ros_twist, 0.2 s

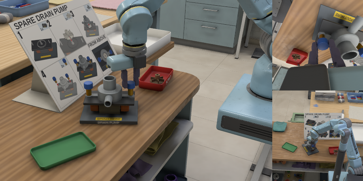R 401 360 109, 0 -1 -100, 55 84 -1, 25. Camera -48 1151 547, 43 -78 -46, -87 -49 1

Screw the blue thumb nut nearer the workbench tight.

twist: {linear: {x: -0.015, y: 0.018, z: 0.000}, angular: {x: -0.03, y: 0.01, z: -1.97}}
gripper: {position: 0.000}
